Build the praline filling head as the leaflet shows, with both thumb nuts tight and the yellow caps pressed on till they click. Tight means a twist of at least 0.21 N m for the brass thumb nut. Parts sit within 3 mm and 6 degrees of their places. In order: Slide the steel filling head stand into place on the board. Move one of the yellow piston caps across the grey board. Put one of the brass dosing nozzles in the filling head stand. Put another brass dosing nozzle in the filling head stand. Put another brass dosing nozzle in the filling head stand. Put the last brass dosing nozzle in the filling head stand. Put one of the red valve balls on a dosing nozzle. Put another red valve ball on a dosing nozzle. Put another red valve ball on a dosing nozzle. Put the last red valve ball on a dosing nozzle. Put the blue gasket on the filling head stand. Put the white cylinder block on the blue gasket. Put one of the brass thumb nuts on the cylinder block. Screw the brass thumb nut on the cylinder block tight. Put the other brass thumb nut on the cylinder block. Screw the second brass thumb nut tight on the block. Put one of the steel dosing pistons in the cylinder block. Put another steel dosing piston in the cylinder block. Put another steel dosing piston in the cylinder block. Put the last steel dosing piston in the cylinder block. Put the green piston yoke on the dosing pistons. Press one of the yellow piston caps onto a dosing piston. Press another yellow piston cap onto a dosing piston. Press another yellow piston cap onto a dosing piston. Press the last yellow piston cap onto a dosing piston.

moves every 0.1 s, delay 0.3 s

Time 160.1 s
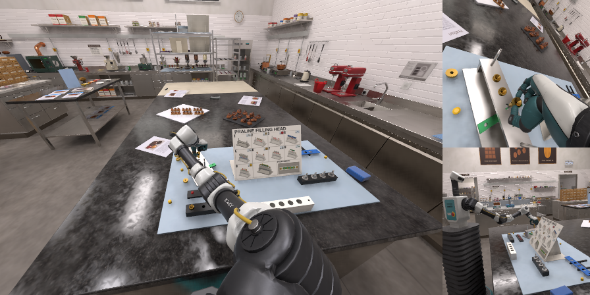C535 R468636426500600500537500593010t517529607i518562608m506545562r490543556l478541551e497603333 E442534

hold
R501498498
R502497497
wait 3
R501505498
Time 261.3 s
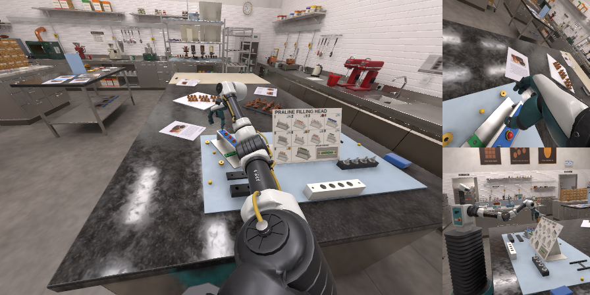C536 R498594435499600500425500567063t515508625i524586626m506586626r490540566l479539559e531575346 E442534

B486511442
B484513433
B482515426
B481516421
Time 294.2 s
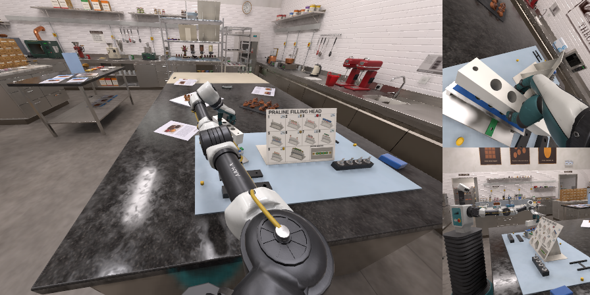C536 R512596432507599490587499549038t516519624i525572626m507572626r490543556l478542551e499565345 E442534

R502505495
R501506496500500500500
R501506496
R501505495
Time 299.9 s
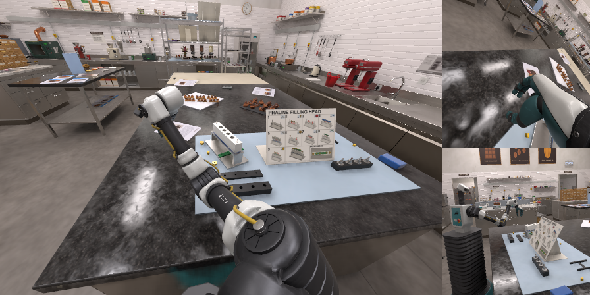C536 R439590391502600502432500573041t515519625i524575625m507574625r490540566l479539560e492599332 E442534

R472512483499480501500
R472514483499480501500
R472519483499480501500
R472524483499480501500
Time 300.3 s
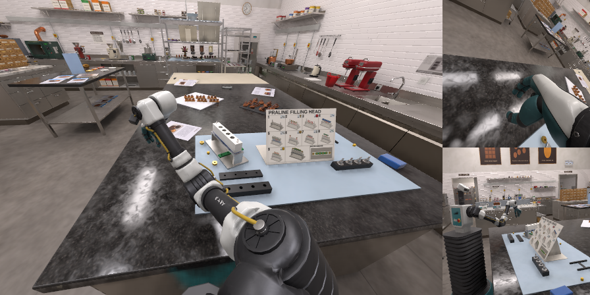C536 R428595385500600501414500551041t515519625i524575625m507574625r490540566l479539560e487600329 E442534

R474532484500481501500
R476539484500483500500
R482542488500488500500
R488539492500492500500
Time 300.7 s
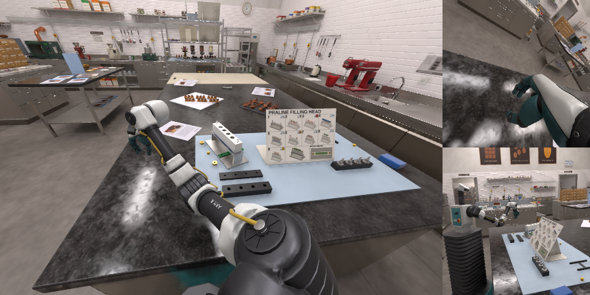C536 R416605379499600500403499526041t515519625i524575625m507574625r490540566l479539560e483601325 E442534

R495532496500496501500
R498524496500498501500
R500513498
hold
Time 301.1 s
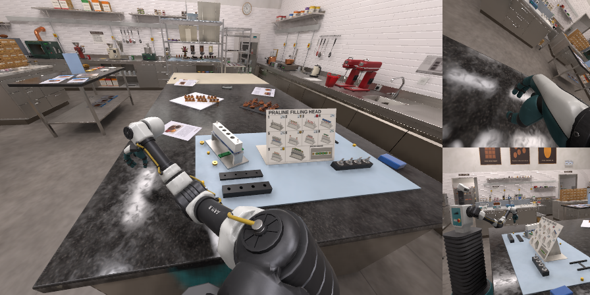C536 R411620376500600500401500513041t515519625i524575625m507574625r490540566l479539560e483605322 E442534

R500498499
R500498498
hold
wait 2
R500498501
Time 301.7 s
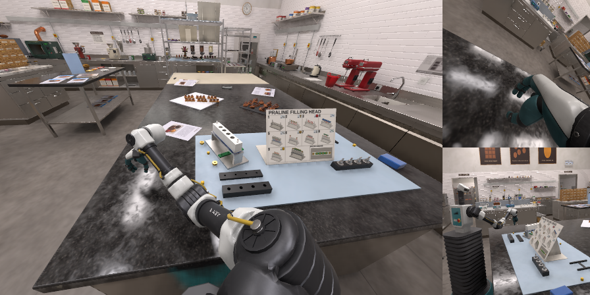C536 R410625375499600500401499512041t515519625i524575625m507574625r490540566l479539560e484608320 E442534

hold
hold
hold
B500500499
B500500492
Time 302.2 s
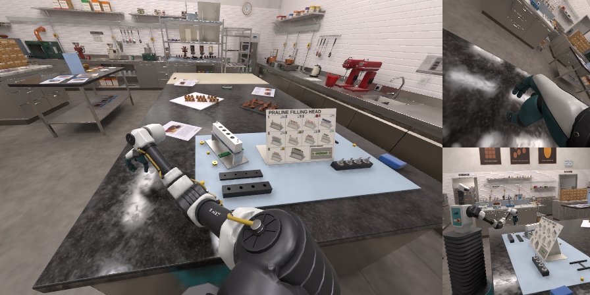C536 R410625376499600500401499512041t515519625i524575625m507574625r490540566l479539560e483607320 E442534

R501498499 B500500478
B500500463
B499499449
B499499438
B499499430
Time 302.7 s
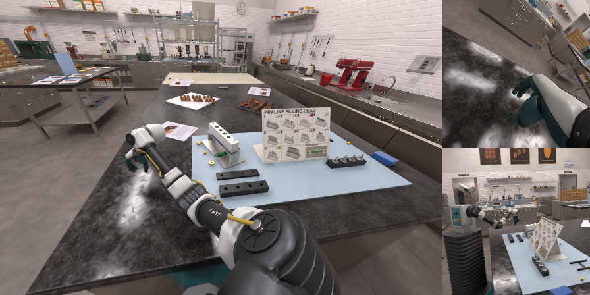C536 R411625376499600500401499512041t515519625i524575625m507574625r490540566l479539560e484607321 E442534

B499499425
B499499422
B499499423
B499499427
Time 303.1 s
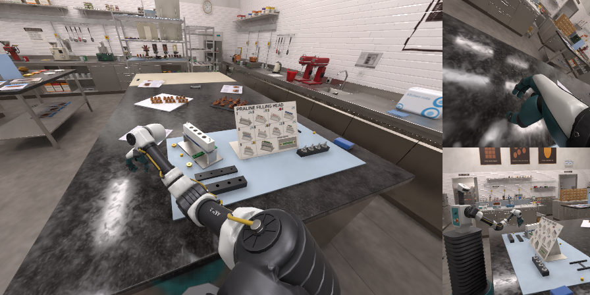C536 R411625376499600500401499512041t515519625i524575625m507574625r490540566l479539560e484607320 E442534

B499499435
B499499446
B499500458
B500500473
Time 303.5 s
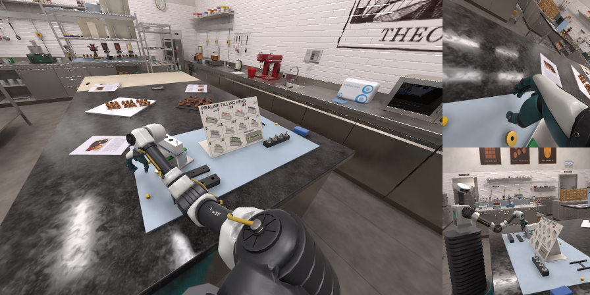C536 R410625376499600500401499512041t515519625i524575625m507574625r490540566l479539560e481607320 E442534

hold
hold
hold
hold
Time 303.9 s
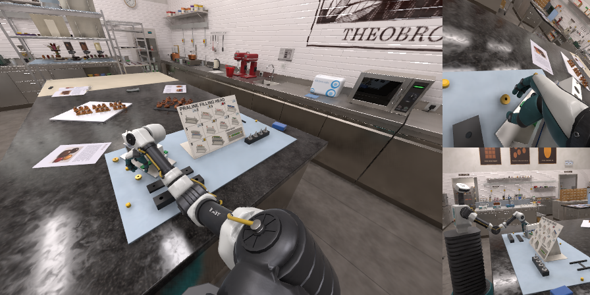C536 R410625376499600500401499512041t515519625i524575625m507574625r490540566l479539560e483607321 E442534

hold
hold
hold
R498503497
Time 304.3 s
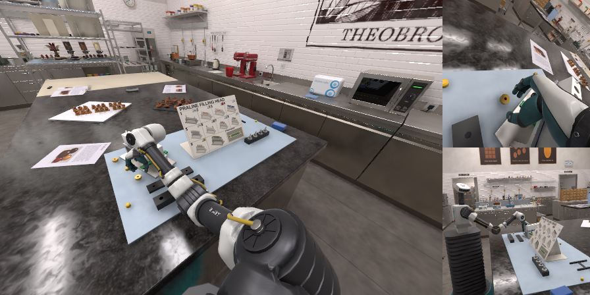C536 R410625376499600500401499512041t515519625i524575625m507574625r490540566l479539560e484607320 E442534

R496507495
R495509494500499500500
R495508495
R495509495501499499500
R495508494
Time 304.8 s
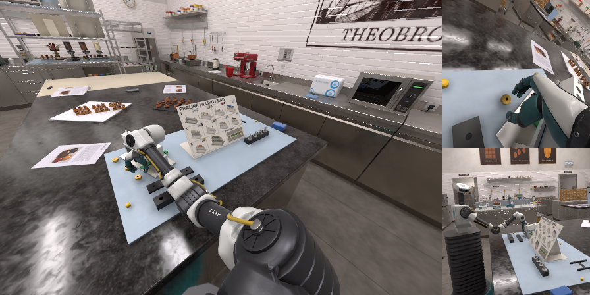C536 R409627375499600499401499512041t515519625i524575625m507574625r490540566l479539560e483608319 E442534

R495507494
R496506495500499500500
R498506496
R499504497t500505500i500496500m500495500
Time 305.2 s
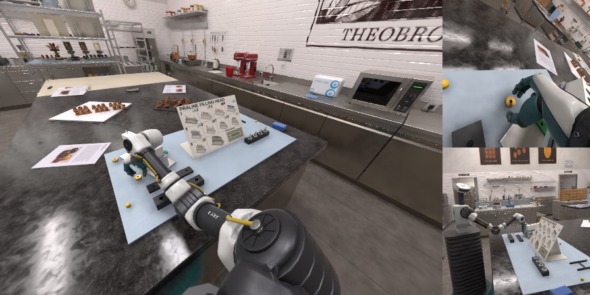C536 R407631373500600500401500511041t515519625i524575625m507574625r490540566l479539560e481609317 E442534

R500503498
R500502499t500505500i500496500m500495500
Rt500505500i500496500m500495500
Rt500504500i500496500m500495500
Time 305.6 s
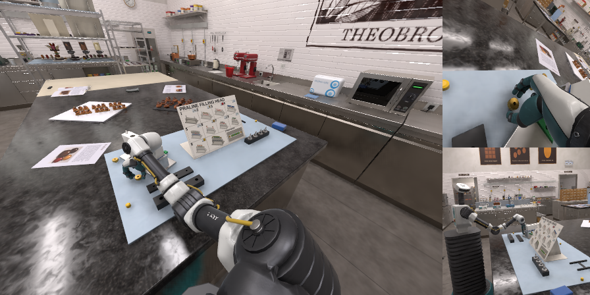C536 R406634373500600500401500510036t515521625i524572625m507572625r490540566l479539560e481609317 E442534

Rt500505500i500496500m500495500
Rt500499500i500496500m500495500
Ri500496501m499500500
Ri500496500
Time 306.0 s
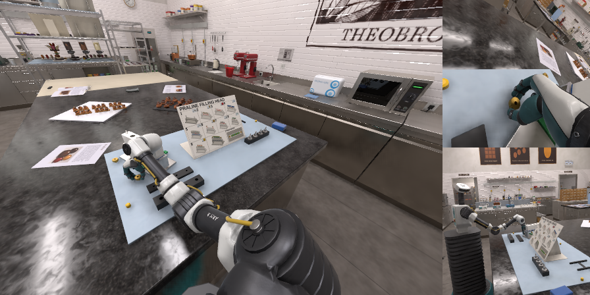C536 R406635373500600500401500510026t515526625i523567625m507566625r490540566l479539560e481609316 E442534

Ri500495500
Rt500502500i500498500m500499500
Rt500509498i500496499m500496499r500500499l500500499
R501494499t501513497i499495498m500495498r500500497l500500497
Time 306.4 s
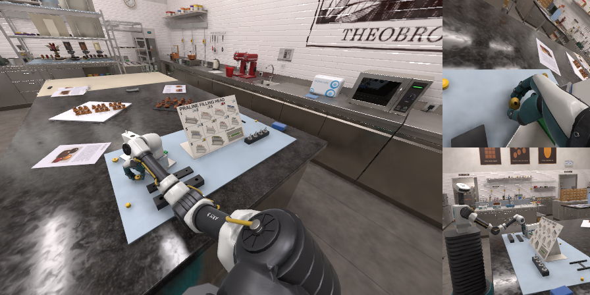C536 R406635373500600500401500510025t515524625i524563626m506565625r490540566l479539560e481609316 E442534

R501485499t501511497l501500497
R500473499t501512497i499494498m500494498r500500497
R501462499t501513497i499493498r500500497l501501497
R502453500500499500500t501514496m500493497
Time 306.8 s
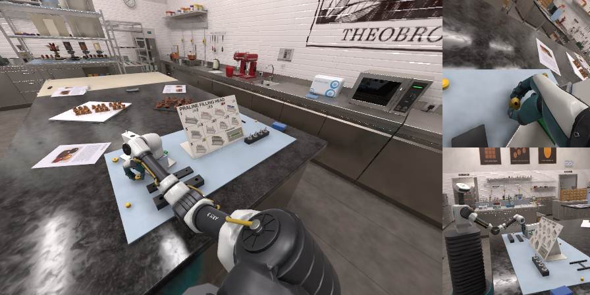C536 R406635373500600500401500510021t515527624i524561625m506564625r490540565l479539559e481609317 E442534

R503446501500498500500t501515496i498492498m500492497r500500497l500500498
R505445503500496500500t501517495i498491497m500491496r500500497l500500498
R508445505500495500500t502519494i498490496m500490496l500500498
R512447510500492500500t501515496i499492497m500492497r500501498l500501498
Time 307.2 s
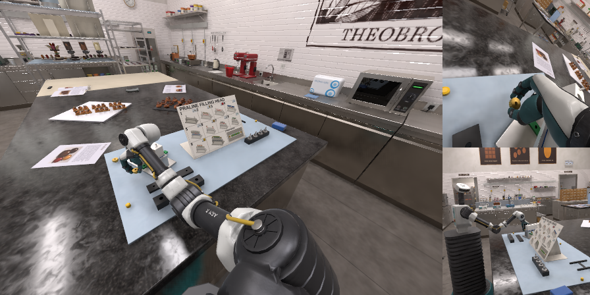C536 R407622373500600500400500510020t515527624i524561625m506564625r490540561l479540555e479605319 E442534

R517451514500488500500i499493498
R523463519500485500500r499501499l500501499
R526478521500483500500r499501499l500501499
R526490522500482500500t502516496
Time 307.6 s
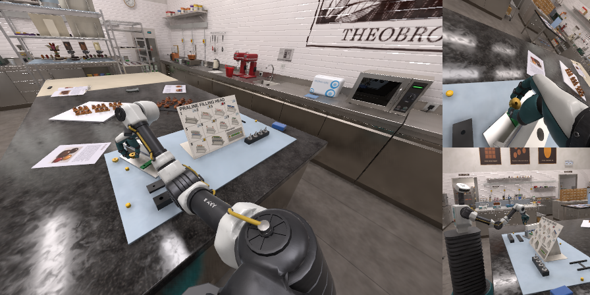C536 R409600376500600500400500503019t515528624i524561625m506563625r490540558l479540552e476593325 E442534

R525495521500483500500t502518495i498491497m500491497r500501499l500501499
R522498518500485500500t502520494i498490496m499490496r500502499
R519500515500487500500t502521493m499489495
R514503510501490500500t501518495i499491497m500491496
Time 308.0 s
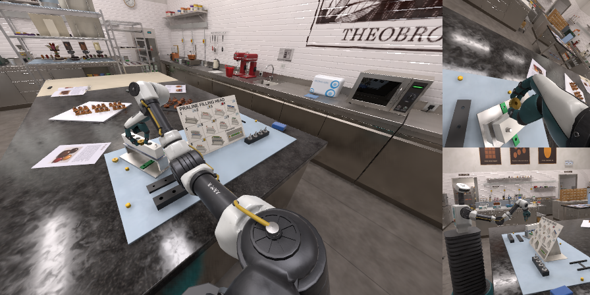C536 R420591385500600500403500477020t515528624i524561625m506564625r490541557l478541551e480577335 E442534

R510505506501494500500t501515496i499493498m500493497
R505506502500497500500
R503502500500499500500
R501499498
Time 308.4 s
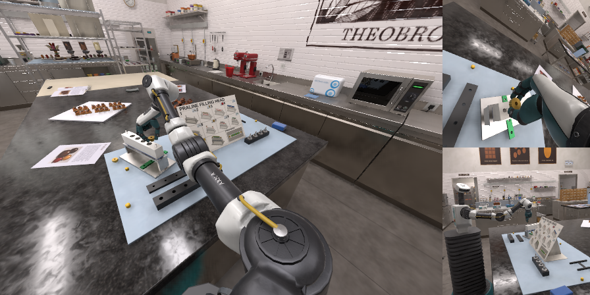C536 R427592392500600500408500461019t515528624i524560625m506563625r490543556l478542551e481569337 E442534

hold
hold
hold
hold
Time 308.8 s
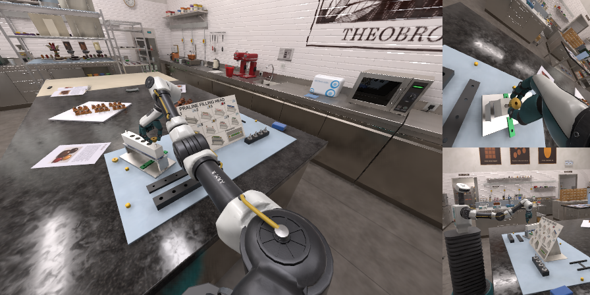C536 R428593392500600500409500459019t515528624i524560625m506563625r490543556l478542551e482569338 E442534

R501498497
hold
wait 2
R502503496
R503508494
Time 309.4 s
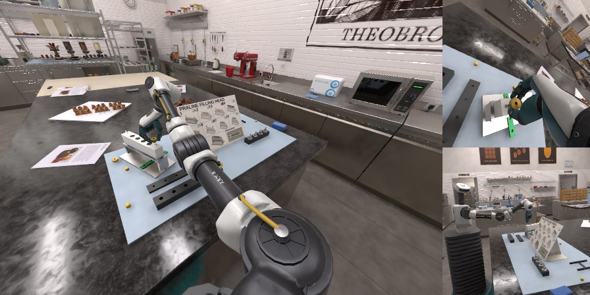C536 R428594392500600500409500459019t515528624i524560625m506563625r490543556l478542551e482569338 E442534

R502511494
R501509496
R500506497
R501503497t501516496m500492497
R501500497t502518495i498492497m500491497
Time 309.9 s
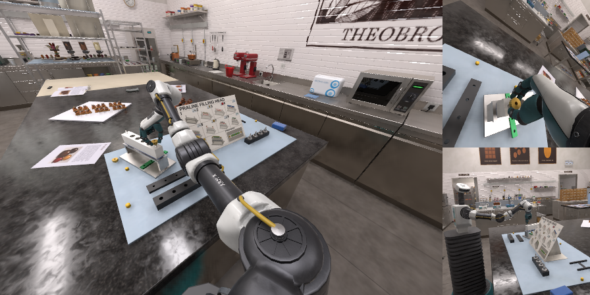C536 R428597391500600500409500460019t515528624i524560625m506563625r490543556l478542551e483574338 E442534

Rt502520494i498492497m500490496
Rt503521493i498492497m500489496
Rt502518495i499493498m500491497
Rt502520494i499492497m500490496
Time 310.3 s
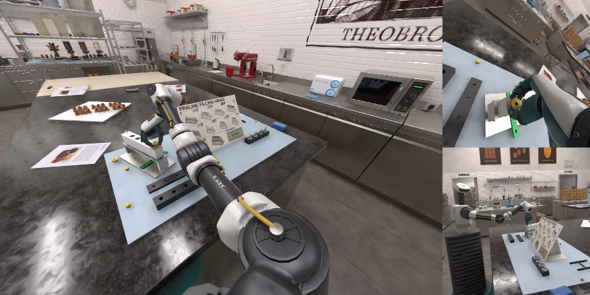C536 R428599391500600500409500460019t515528624i524559625m505564625r490543556l478542551e484575337 E442534

R500498497500507500500t503521493m500489495
R500498497500520500500
R501498497500530500500
R501498497500538500500
R501498498500546500500
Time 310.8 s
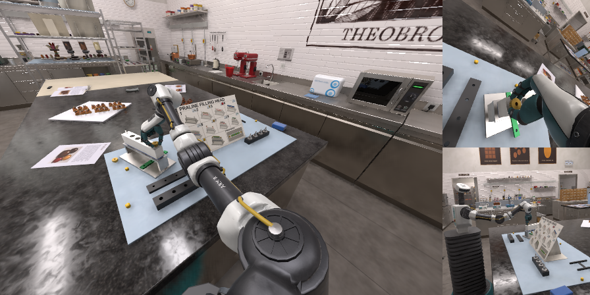C536 R428599391500600500405500470018t515528624i524558624m505563625r490543556l478542551e486580337 E442534

R501498497500552500500
R501498497500553500500
R502498498500554499500
R502498498500555499500t503518495i498491497m500485494
